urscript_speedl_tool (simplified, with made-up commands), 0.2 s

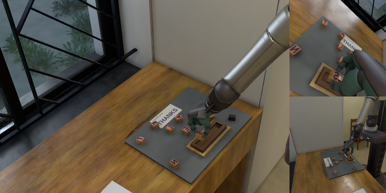R 137 961 916, 12 99 -10, -74 16 66, 11, tips 15 29 124, 16 66 125, 6 45 64, -10 42 57, -22 41 52. Camera 1040, -4 65 76, 100 6 0

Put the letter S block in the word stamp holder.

speedl(in_tool([0.000, 0.005, 0.038, 0.01, -0.03, -0.03]), a=5)
rq_move(255)
set_thumb([0.000, 0.000, 0.000])
set_index([0.000, 0.000, 0.000])
set_middle([0.000, 0.000, 0.000])
set_ring([0.000, 0.000, 0.000])
set_little([0.000, 0.000, 0.000])
